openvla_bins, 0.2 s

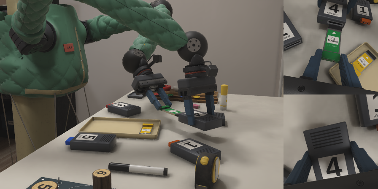R 173 69 914, 14 99 4, -82 13 -56, 69. L 70 34 1036, 46 73 -50, -82 13 -56, 33. Camera 336, 0 -97 -23

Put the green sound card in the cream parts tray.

129 128 128 127 123 125 135 122 128 127 128 135 130 51
